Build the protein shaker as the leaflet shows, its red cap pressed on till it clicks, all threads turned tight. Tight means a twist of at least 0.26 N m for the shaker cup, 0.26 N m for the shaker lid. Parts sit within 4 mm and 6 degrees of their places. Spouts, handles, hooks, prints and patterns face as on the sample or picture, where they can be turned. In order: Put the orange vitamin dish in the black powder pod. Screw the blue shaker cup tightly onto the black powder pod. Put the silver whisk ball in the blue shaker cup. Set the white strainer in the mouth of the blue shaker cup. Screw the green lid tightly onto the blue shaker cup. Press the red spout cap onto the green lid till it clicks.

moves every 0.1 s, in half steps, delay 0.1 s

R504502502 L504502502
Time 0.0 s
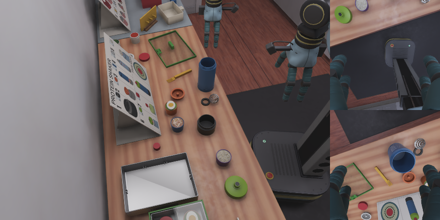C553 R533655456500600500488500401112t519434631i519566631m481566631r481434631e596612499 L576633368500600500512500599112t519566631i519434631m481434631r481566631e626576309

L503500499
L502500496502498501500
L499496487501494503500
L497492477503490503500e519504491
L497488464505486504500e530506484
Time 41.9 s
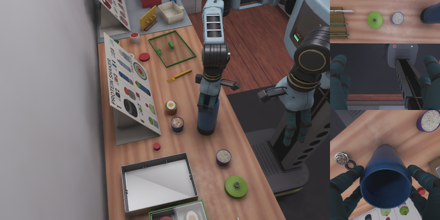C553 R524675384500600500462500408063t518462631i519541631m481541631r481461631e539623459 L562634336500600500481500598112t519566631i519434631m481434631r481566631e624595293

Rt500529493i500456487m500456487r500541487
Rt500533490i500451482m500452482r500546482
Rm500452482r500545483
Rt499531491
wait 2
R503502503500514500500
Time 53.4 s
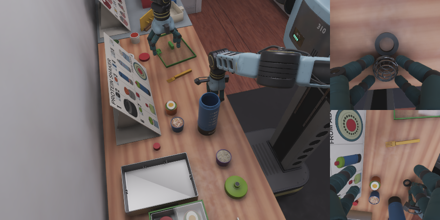C553 R486659448500600500593500536087t519449631i519552631m481551631r481449631e543618497 L537710419500600500491500600028t519522631i519478631m481478631r481522631e561615359

Lt500495500i500506500m500506500r500494500
Lt500498499i500503499m500503499r500497499
Lt500496498i500507497m500508497r500493497
hold
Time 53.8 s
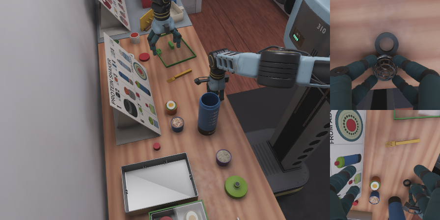C553 R486659448500600500593500536087t519449631i519552631m481551631r481449631e543618497 L537710419500600500491500600023t519519631i519480632m481480632r481520632e561615359

Lm500507498
Lm500506498
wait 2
R503486499 L503486499
R503470497 L503466499
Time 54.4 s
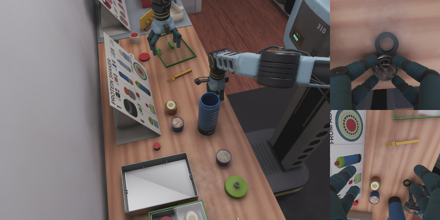C553 R486659448500600500593500536087t519449631i519552631m481551631r481449631e543618497 L537710419500600500491500600021t519519631i519482631m481482631r481519631e561615359

R503450497 L504442495
R505434498 L510422491
R505424498 L520402484
R505422498 L528388475
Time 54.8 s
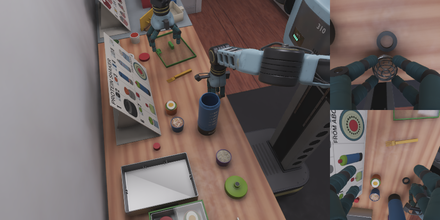C553 R486651448500600499593500536087t519449631i519552631m481551631r481449631e543615495 L537701418500600500491500600021t519519631i519482631m481482631r481519631e562608356

R505430498e500456478 L537378468
R503444497e503454482 L544374462
R503464499 L548372457
L551374454
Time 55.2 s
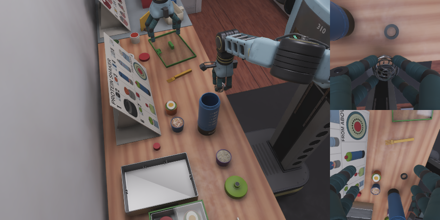C553 R486641447500600499593500536087t519449631i519552631m481551631r481449631e544609493 L542682414499600501491499600021t519519631i519482631m481482631r481519631e567595346

L554376453
L555378451
L556378449
L556382449
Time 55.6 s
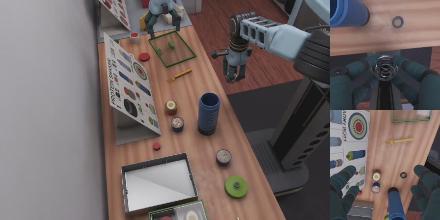C553 R486639448500600499593500536087t519449631i519552631m481551631r481449631e544608493 L550663407499600501491499600021t519519631i519482631m481482631r481519631e575586335

L555394451
L551412456e552468452
R504500500 L538452466e537480468
L525488476
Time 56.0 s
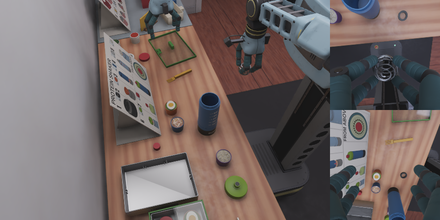C553 R486639447500600500593500536087t519449631i519552631m481551631r481449631e544608493 L558646400499600501491499600021t519519631i519482631m481482631r481519631e583580327

L514508488
hold
hold
L503504497498500499500
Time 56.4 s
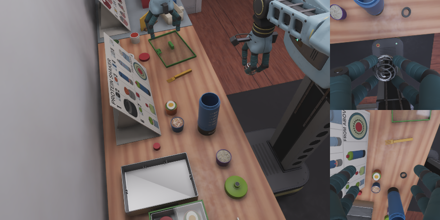C553 R486639448500600500593500536087t519449631i519552631m481551631r481449631e544608493 L560646398500600500492500600021t519519631i519482631m481482631r481519631e584580326

hold
hold
L503502499 B501500501
B506496507
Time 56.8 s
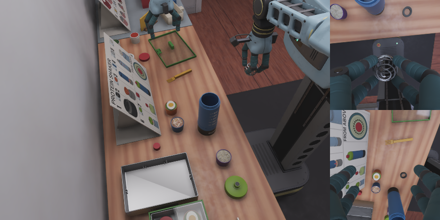C553 R486639448500600500593500536087t519449631i519552631m481551631r481449631e544608493 L560647397500600500492500600021t519519631i519482631m481482631r481519631e584580326

B516490520
R498504499 B527482534
B537477546
B544473554
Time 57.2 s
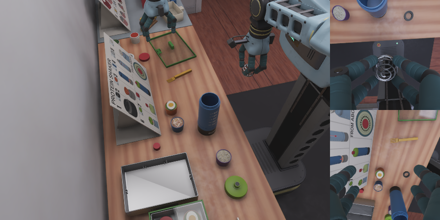C553 R476638440500600500591500542087t519449631i519552631m481551631r481449631e526608488 L554646395500600500485500599021t519519631i519482631m481482631r481519631e581581326

B548471559
L503502499 B549470560
B546472558
B540475551
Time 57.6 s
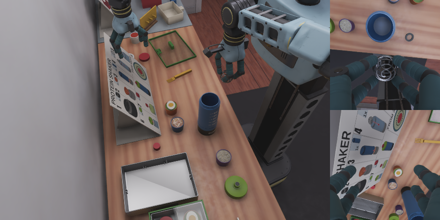C553 R450640420501600500582500557087t519449631i519552631m481551631r481449631e492608476 L534647389500600499468501595021t519519631i519482631m481482631r481519631e576580325

R521490496501500503500 B532480540
B522486527
B510494513
hold
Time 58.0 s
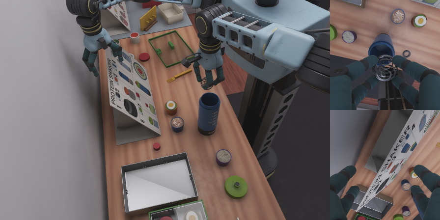C553 R434641406501600500576499565087t519449631i519552631m481551631r481449631e478606470 L521647384501600499458501591021t519519631i519482631m481482631r481519631e578580322

R532494496
hold
R490514498
hold
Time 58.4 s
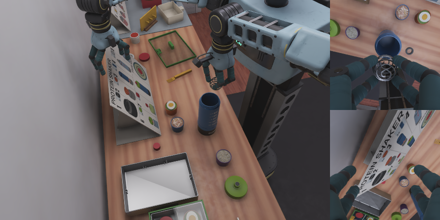C553 R442637404499600500575501566087t519449631i519552631m481551631r481449631e477607468 L528646383499600500458500591021t519519631i519482631m481482631r481519631e576580322

hold
hold
hold
hold
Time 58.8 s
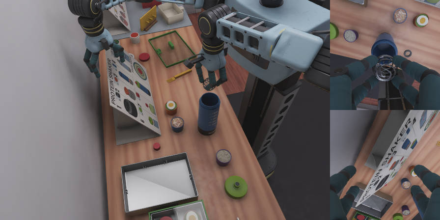C553 R437640405500600500575500566087t519449631i519552631m481551631r481449631e477607469 L523647384501600499458501591021t519519631i519482631m481482631r481519631e576580322

hold
hold
hold
R499504502
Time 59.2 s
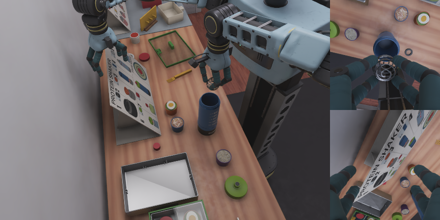C553 R439639404500600500575500566087t519449631i519552631m481551631r481449631e477607468 L526646383500600500458500591021t519519631i519482631m481482631r481519631e576580323

R504502502t500504500i500497500m500497500r500504500 L504504500
R507488503t500505500i500495500m500496500r500505500 L509510499
R508474508500498500500t500505500m500495500r500505500 L509520499
R505468530500496500500t500504500i500495500m500495500r500505500e505480509 L505534498
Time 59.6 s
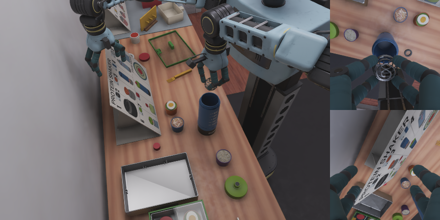C553 R438639405500600500575500566080t519453631i519549631m481548631r481452631e477606469 L525647384500600499458501591021t519519631i519482631m481482631r481519631e575580323

R501472561m500497500e506484537 L503544499
R498484594500494500500t500509500i500486500m500487500r500514500 L503546499
R498496620500492500500t500503500i500496500m500496500r500504500 L506540502
R498504636500492500500t500499500i500501500m500501500r500498500 L506528500
